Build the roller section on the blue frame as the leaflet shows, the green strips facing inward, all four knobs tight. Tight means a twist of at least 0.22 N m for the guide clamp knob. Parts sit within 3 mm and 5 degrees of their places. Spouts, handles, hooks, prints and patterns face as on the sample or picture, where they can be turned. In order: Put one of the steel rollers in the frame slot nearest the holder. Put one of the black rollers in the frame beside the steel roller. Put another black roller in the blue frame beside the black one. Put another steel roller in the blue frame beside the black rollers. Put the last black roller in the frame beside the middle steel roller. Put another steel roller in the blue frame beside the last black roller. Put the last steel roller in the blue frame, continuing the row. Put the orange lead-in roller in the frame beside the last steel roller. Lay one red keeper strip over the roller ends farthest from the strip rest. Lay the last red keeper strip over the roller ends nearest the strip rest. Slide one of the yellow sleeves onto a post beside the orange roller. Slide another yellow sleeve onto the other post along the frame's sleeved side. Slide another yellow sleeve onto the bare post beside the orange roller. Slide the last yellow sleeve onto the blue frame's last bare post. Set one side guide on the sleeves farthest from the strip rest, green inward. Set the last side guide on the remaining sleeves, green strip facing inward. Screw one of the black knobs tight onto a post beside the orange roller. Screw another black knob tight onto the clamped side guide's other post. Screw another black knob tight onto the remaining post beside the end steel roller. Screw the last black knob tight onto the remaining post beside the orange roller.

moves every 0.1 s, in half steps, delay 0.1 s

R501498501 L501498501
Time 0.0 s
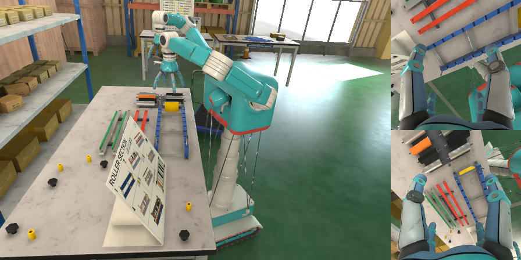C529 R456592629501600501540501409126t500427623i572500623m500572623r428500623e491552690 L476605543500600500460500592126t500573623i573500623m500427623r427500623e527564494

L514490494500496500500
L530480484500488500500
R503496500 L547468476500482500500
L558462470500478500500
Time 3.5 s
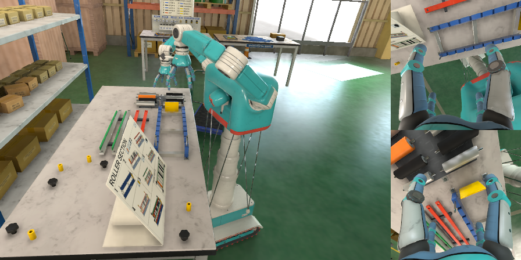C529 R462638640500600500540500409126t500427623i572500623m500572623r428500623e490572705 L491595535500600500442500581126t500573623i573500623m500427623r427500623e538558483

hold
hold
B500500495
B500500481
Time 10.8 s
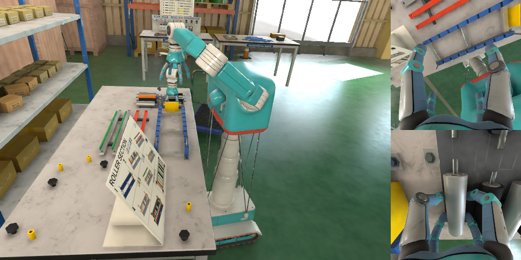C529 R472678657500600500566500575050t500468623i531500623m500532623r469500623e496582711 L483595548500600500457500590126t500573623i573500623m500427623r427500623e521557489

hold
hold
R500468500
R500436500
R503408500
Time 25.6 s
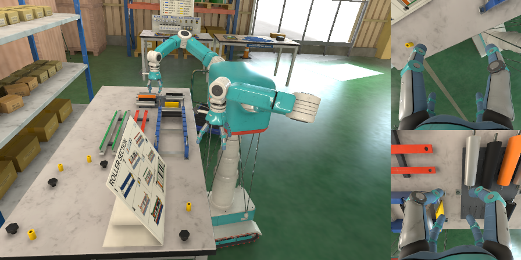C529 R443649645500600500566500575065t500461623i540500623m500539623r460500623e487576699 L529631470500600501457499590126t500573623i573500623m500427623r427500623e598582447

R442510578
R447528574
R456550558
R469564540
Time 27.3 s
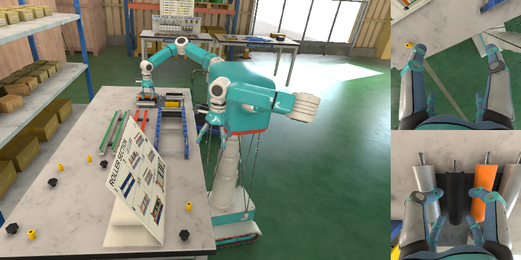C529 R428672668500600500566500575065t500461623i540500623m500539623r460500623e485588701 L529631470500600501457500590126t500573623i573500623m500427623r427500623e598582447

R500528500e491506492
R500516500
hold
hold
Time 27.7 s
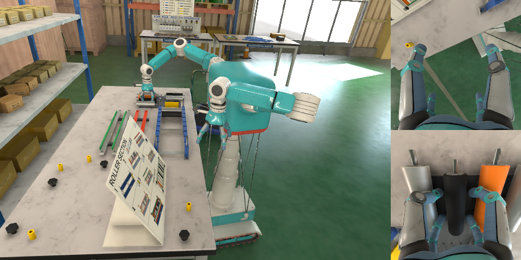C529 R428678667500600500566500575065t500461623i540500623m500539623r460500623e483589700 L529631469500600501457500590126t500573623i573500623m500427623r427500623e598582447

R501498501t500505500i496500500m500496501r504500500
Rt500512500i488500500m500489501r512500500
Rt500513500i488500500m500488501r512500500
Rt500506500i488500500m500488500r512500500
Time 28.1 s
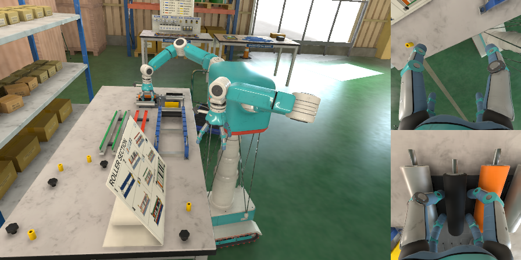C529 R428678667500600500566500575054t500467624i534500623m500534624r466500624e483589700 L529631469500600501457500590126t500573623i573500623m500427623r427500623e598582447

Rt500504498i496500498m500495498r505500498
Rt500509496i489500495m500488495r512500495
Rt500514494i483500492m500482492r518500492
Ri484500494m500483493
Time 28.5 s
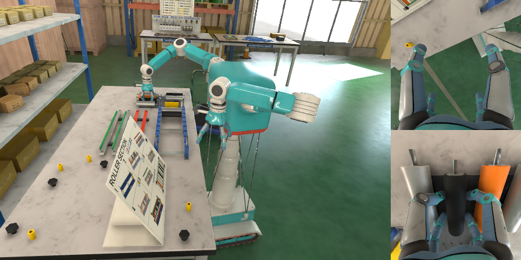C529 R428678667500600500566500575051t500468623i531500623m500532623r468500623e483589700 L529631469500600501457500590126t500573623i573500623m500427623r427500623e598582447

Rm500484494r516500494
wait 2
R501466501
R501434501
R501406499
R504392496
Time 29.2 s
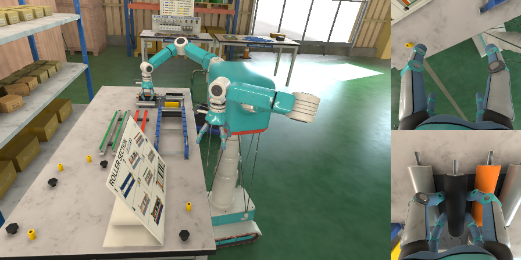C529 R428672668500600500566500575049t500469623i531500622m500531623r469500623e485587701 L529631470500600501457500590126t500573623i573500623m500427623r427500623e598582447

R510388484
R520396469
R536422443
R549450422e503470486
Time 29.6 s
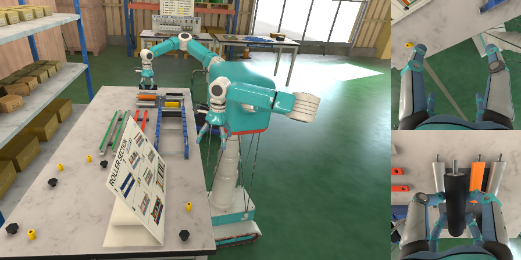C529 R430650664500600500566500575049t500469623i531500622m500531623r469500623e489579703 L529631470500600501457500590126t500573623i573500623m500427623r427500623e598582447

R556476409e493474476
R557492405e486480472
R559498404e480482466
R559496404e477482458
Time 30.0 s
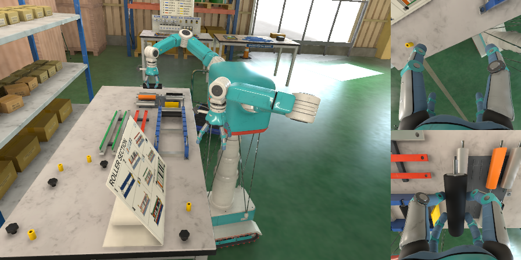C529 R441644646500600500566500575049t500469623i531500622m500531623r469500623e488574699 L529631469500600501457500590126t500573623i573500623m500427623r427500623e597582447

R559496404e474482452 L503498500
R559496404e473482445
R560496405e474480438
R560498405e476480431
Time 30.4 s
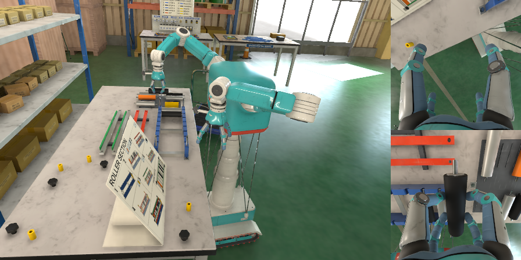C529 R454644626499600500566500575049t500469623i531500622m500531623r469500623e483570688 L529631470500600501457500590126t500573623i573500623m500427623r427500623e598582447

R559496404
R559498406499498499500
R558508408
R556524412
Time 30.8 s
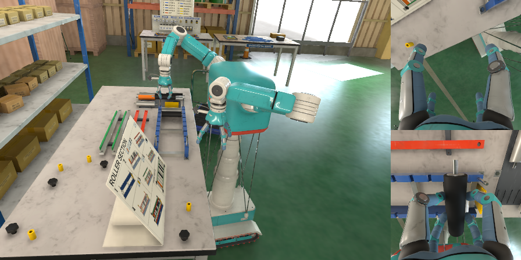C529 R466644605500600500566500576049t500469623i531500622m500531623r469500623e478566672 L529631469500600501457500590126t500573623i573500623m500427623r427500623e598582447

R543550430t500512496i485499495r516499494
R531570452i485499495r516499494e480524429
R515568476i485499495r516499494
R506552491i485499495r516499494
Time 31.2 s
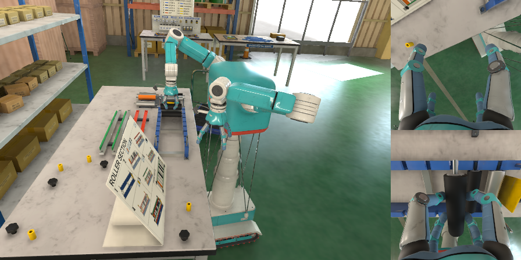C529 R475655590500600500565500576049t500469623i531500622m500531623r469500623e473569655 L529631469500600501457499590126t500573623i573500623m500427623r427500623e598582447

R501526499i485499495r516499495
R501506501i485499495r516499495
Ri485498495r516498495
Ri485498495r516498494
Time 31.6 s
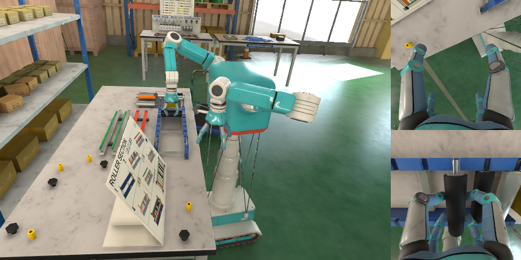C529 R476662589500600500565500576049t500469623i531500622m500531623r469500623e471573651 L529631470500600501457500590126t500573623i573500623m500427623r427500623e598582447

Ri485498495r516498494
R500506500i485498495r516498494
R500516500i485498495r516498495
R500522500i485498495r516498495
R500522500i485498495r516498495
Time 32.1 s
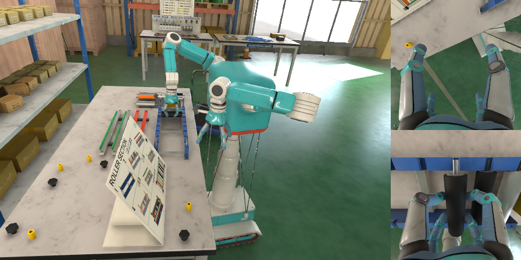C529 R476664589500600500565500576049t500469623i531500622m500531623r469500622e471574651 L529631470500600501457500590126t500573623i573500623m500427623r427500623e598582447

R501522501i485498495r516498494
R501518501i485498495r516498494
R501510501i485498495r516498494
Ri485498495r516498495
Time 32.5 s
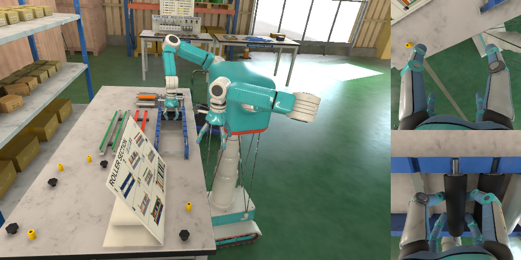C529 R476670589500600500565500576049t500469623i531500622m500531623r469500622e470577650 L529631470500600501457500590126t500573623i573500623m500427623r427500623e598582447

Ri485498495r516498495
Ri485498495r516498495
Rt500509497i489498497m500488496r512498496
Rt500503499i496499499m500496499r504499499
Rt500499500i501500500m500501500r499500500
Rt500498500i502500500m500502500r498500500
Rt500497500i503500500m500503500r497500500
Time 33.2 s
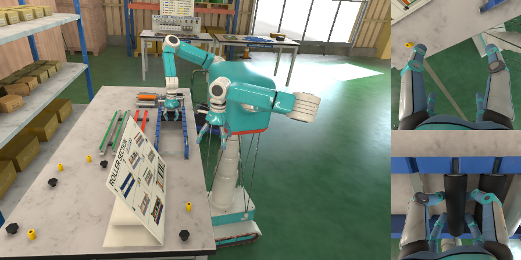C529 R476670589500600500565500576052t500467623i532500623m500532623r468500623e470577650 L529631469500600501457500590126t500573623i573500623m500427623r427500623e598582447

Ri503500500m500503500
Rt500498500r498500500
hold
Ri501500500r499500500
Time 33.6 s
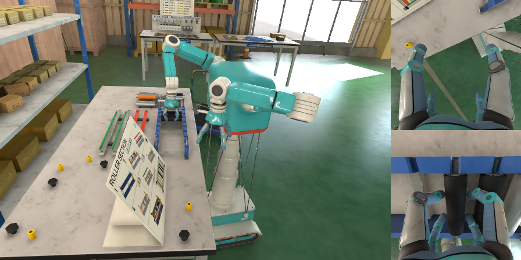C529 R476670589500600500565500576057t500465623i535500623m500535623r465500623e470577650 L529631470500600501457500590126t500573623i573500623m500427623r427500623e598582447

Rt500499500i501500500m500501500r499500500
Ri501500500r499500500
Rr499500500
Ri501500500r499500500
R501494499
R501474499
R501446501
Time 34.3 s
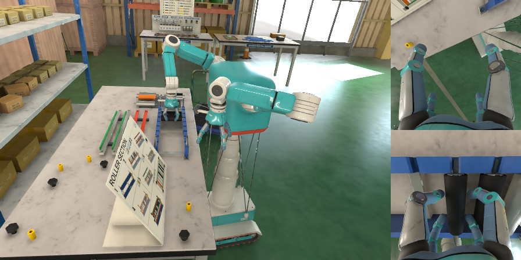C529 R476669589500600500565500576060t500463623i536500623m500537623r463500623e470577650 L529631470500600501457500590126t500573623i573500623m500427623r427500623e598582447

R497422508
R489410517t500497500i503500500m500503500r497500500
R470424538
R454448561e519482569
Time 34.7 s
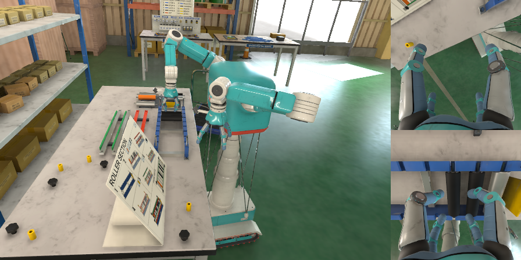C529 R474653591500600500565501576062t500462623i538500623m500538623r462500623e473570656 L529631469500600501457499590126t500573623i573500623m500427623r427500623e598582447

R444474577500502500500e516496575
R440490581e515508573
R438496582
R438498582
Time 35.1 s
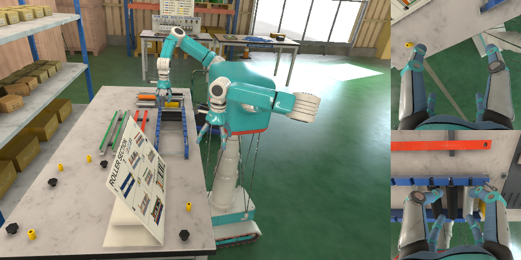C529 R462649607500600499566500575065t500461623i539500623m500539623r461500623e476569671 L529631470500600501457499590126t500573623i573500623m500427623r427500623e598582447

R437498581501500501500
R438498582
R440496581
R440498581e516512538
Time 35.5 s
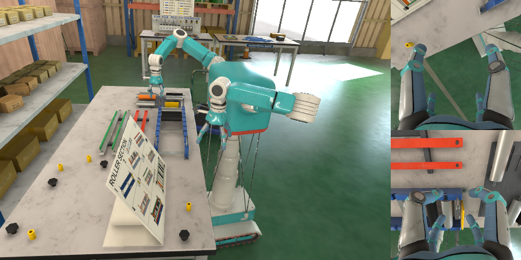C529 R448649625500600500566500575065t500461623i539500623m500539623r461500623e480573685 L529631469500600501457499590126t500573623i573500623m500427623r427500623e598582447

R440498581e513510530
R438500580
R441512579
R444528574
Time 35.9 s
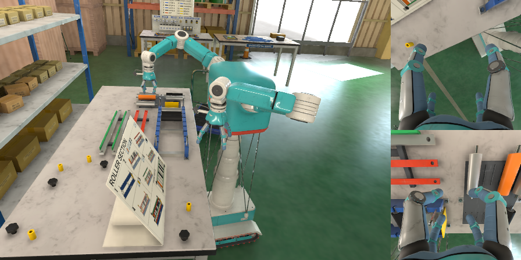C529 R435650642500600500566500575065t500461623i539500623m500539623r461500623e482576692 L529631469500600501457499590126t500573623i573500623m500427623r427500623e598582447

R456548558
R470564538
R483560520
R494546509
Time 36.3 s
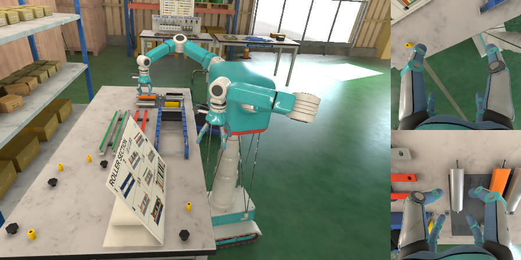C529 R426661653500600500566500575065t500461623i539500623m500539623r461500623e481582694 L529631470500600501457499590126t500573623i573500623m500427623r427500623e598582447

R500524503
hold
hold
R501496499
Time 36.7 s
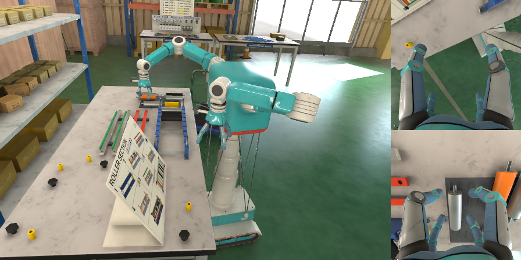C529 R426666654500600500566500575065t500461623i539500623m500539623r461500623e480586694 L529631470500600501457500590126t500573623i573500623m500427623r427500623e598582447

hold
hold
R521496504500502500500
R541498507
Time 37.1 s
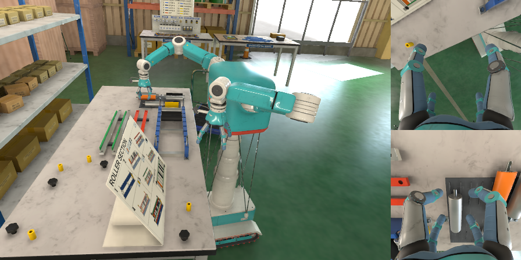C529 R426666654500600500566500575065t500461623i539500623m500539623r461500623e480585694 L529631469500600501457500590126t500573623i573500623m500427623r427500623e598582447

R555498512e528480528
R558498512500502500500e530482530
R550496510
R538498507
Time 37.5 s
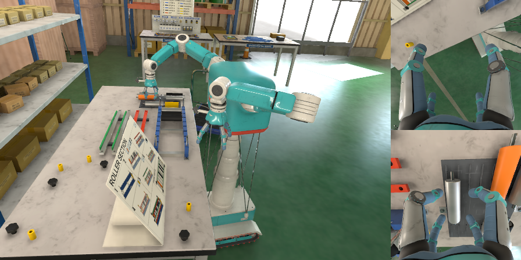C529 R437666656500600500567500574065t500461623i539500623m500539623r461500623e485582700 L529631469500600501457499590126t500573623i573500623m500427623r427500623e598582447

R521498504
hold
hold
hold
R503514494500498500500
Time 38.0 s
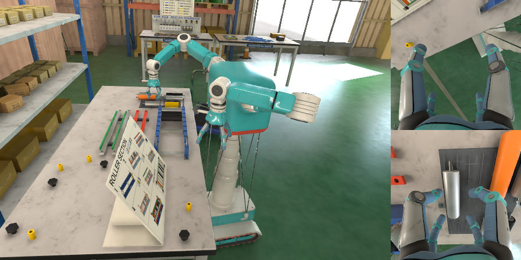C529 R441666656500600500567500574065t500461623i539500623m500539623r461500623e488582703 L529631470500600501457500590126t500573623i573500623m500427623r427500623e598582447

R504530487500496500500
R503540489
R500538494
R501536499
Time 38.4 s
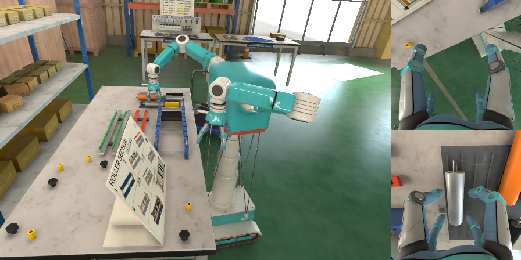C529 R441673654500600500566500575065t500461623i539500623m500539623r461500623e485584701 L529631469500600501457500590126t500573623i573500623m500427623r427500623e598582447

R501530499
R503516500
hold
R501498501
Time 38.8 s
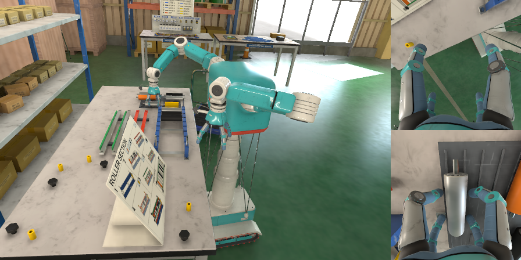C529 R441678654500600500566500575065t500461623i539500623m500539623r461500623e483587700 L529631469500600501457500590126t500573623i573500623m500427623r427500623e598582447

Rt500504500i496500500m500496500r504500500
Rt500511500i489500500m500488500r512500500
Rt500512500i489500500
Rt500511500i489500500m500488500r512500500
Rt500502499i498500499m500496499r503500499
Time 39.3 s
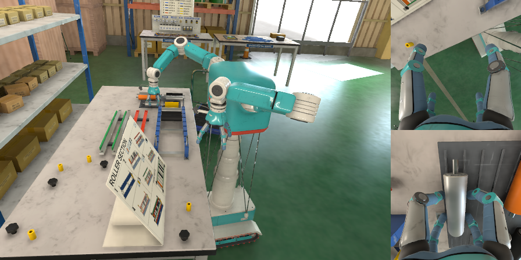C529 R441678654500600500566500575052t500467623i533500623m500533623r467500623e483587700 L529631469500600501457500590126t500573623i573500623m500427623r427500623e598582447

Rt500506497i490500497m500489496r509500497
Rt500511495i483500494m500482493r516500493
Rt500513495i483500494m500482493r517500493
Rt500512496
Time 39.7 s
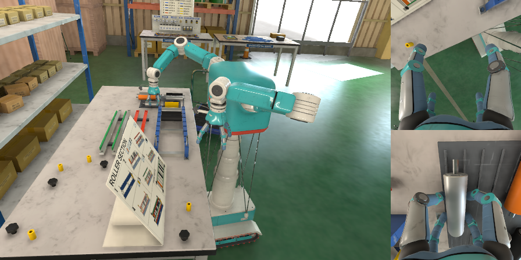C529 R441678654500600500566500575050t500469623i531500623m500532623r469500623e483587700 L529631470500600501457500590126t500573623i573500623m500427623r427500623e598582447

Rr516500495
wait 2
R501468501
R501438501
R501410499
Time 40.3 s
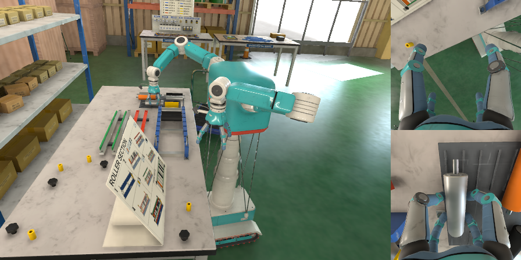C529 R441674654500600500566500575049t500469622i531500622m500531623r469500622e484586700 L529631470500600501457500590126t500573623i573500623m500427623r427500623e598582447

R503396497e525460508
R507390487e524458504
R514396474e517462497
R525420449
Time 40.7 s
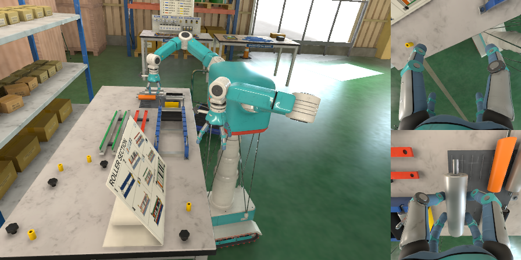C529 R442653653500600500566500575049t500469622i531500622m500531623r469500622e489578703 L529631470500600501457500590126t500573623i573500623m500427623r427500623e598582447

R535446425
R542472406
R543488402
R546496402e467480439
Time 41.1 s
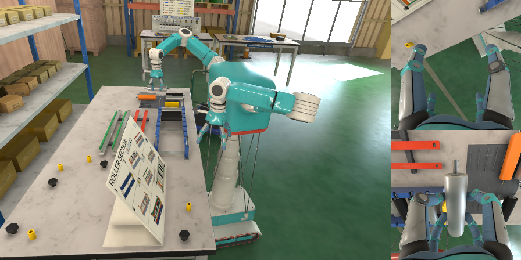C529 R450644636500600500566500575049t500469622i531500622m500531623r469500622e488573697 L529631470500600501457500590126t500573623i573500623m500427623r427500623e598582447

R546496402e469478432
R548496401499498499500e469482427
R545498401e471486424
R545498401e476486417
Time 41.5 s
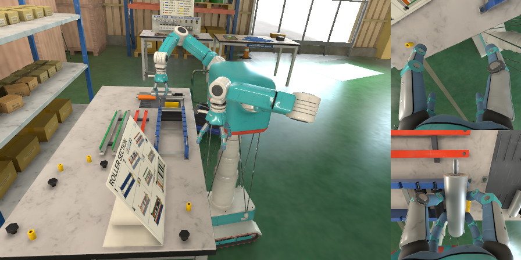C529 R459644615500600500565500576049t500469622i531500622m500531623r469500622e481568683 L529631469500600501457500590126t500573623i573500623m500427623r427500623e598582447

R546496402
R546494402
R546498402
R545512406
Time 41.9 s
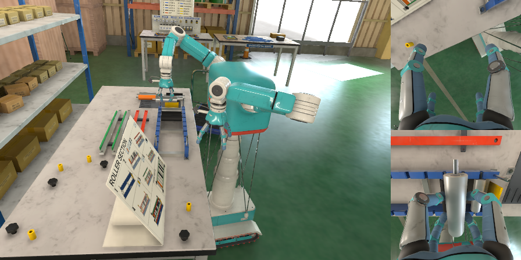C529 R469644594500600500565500576049t500469622i531500622m500531623r469500622e476566664 L529631469500600501457500590126t500573623i573500623m500427623r427500623e598582447

R542528412
R532552431
R522568455e491528435
R511566477
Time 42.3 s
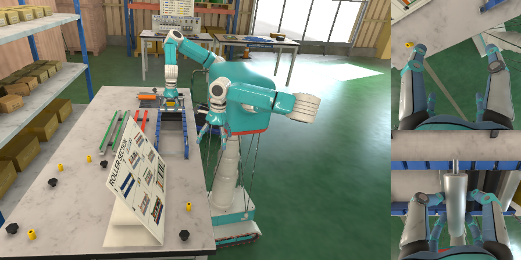C529 R476653577500600500565500576049t500469622i531500622m500531623r469500622e474569645 L529631469500600501457500590126t500573623i573500623m500427623r427500623e598582447

R504550493
R503526500
hold
hold
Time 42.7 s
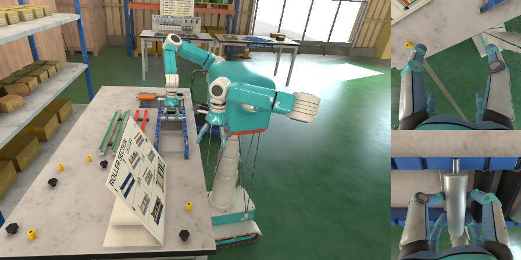C529 R477662575500600500565500576049t500469622i531500622m500531623r469500622e472574638 L529631470500600501457500590126t500573623i573500623m500427623r427500623e598582447

hold
R499506501
R499518501
R499524501
R500524500
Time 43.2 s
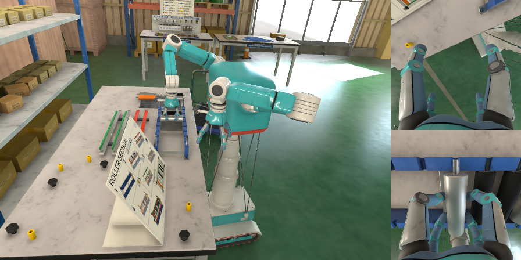C529 R477664575500600500565500576049t500469622i531500622m500531623r469500622e472575638 L529631470500600501457500590126t500573623i573500623m500427623r427500623e598582447

R500524500
R501520501
R501510501
R503502500
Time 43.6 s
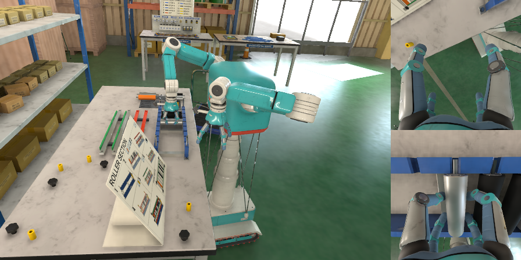C529 R477670575500600500565500576049t500469622i531500622m500531623r469500622e471578637 L529631469500600501457500590126t500573623i573500623m500427623r427500623e598582447

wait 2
R501498501t500508498i488500496m500487496r512500496
Rt500503499i496500499m500495499r504500499
Rt500499500i501500500m500501500r499500500
Rt500498500i502500500m500502500r498500500
Rt500497500i503500500m500503500r497500500
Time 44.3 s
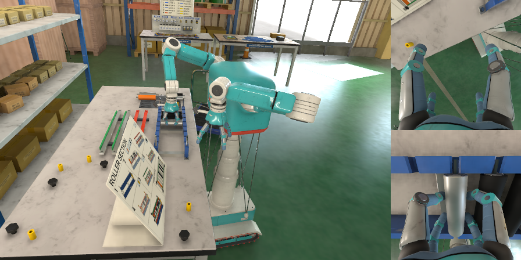C529 R477671575500600500565500576053t500467623i533500623m500533623r467500623e471579636 L529631469500600501457500590126t500573623i573500623m500427623r427500623e598582447

Rt500497500
Ri502500500m500502500r498500500
hold
Ri502500500m500502500
hold
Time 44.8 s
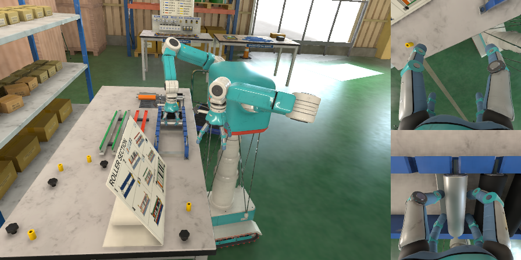C529 R477671575500600500565500576058t500464623i535500622m500535623r465500623e471579636 L529631469500600501457500590126t500573623i573500623m500427623r427500623e598582447

hold
hold
hold
R500470500
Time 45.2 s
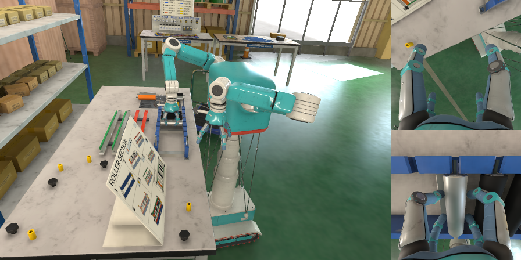C529 R477671575500600500565500576058t500464623i536500622m500536623r464500623e471579636 L529631469500600501457500590126t500573623i573500623m500427623r427500623e598582447

R500440503
R501414510r499500500
R502406524t500497500i503500500m500503500r496500500
R500424554
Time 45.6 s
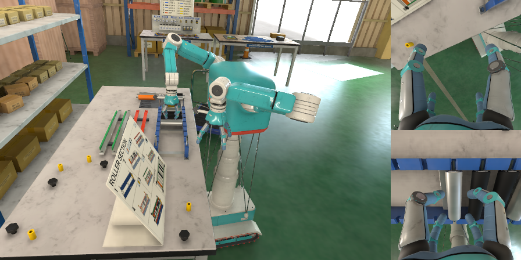C529 R477657577500600500565500576059t500464623i536500622m500536623r464500623e472573640 L529631469500600501457499590126t500573623i573500623m500427623r427500623e598582447

R499452586
R498476605e516478600
R498492607
R498498607t500499501i501500501
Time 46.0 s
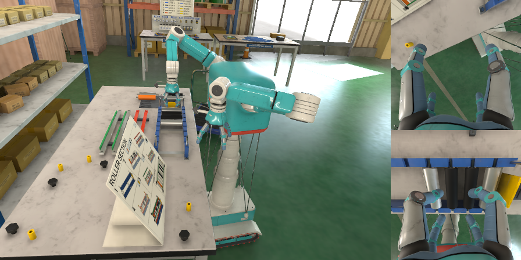C529 R476649595500600499565500576064t500461623i539500622m500539623r461500623e475566658 L529631470500600501457500590126t500573623i573500623m500427623r427500623e598582447

R499498609
R498498610501502501500
R499498609e547508606
R498498607e556514603
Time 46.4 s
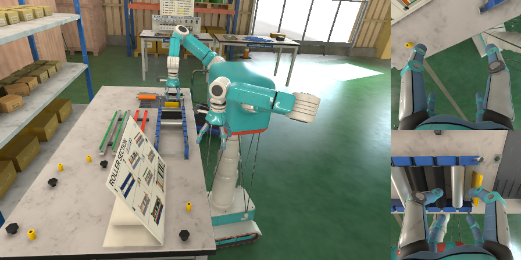C529 R476649618499600499566501575065t500460624i540500623m500539623r461500623e482567682 L529631470500600501457499590126t500573623i573500623m500427623r427500623e598582447

R498498607501500499500e563522602
R498498610e571528599
R498498610
R499498609
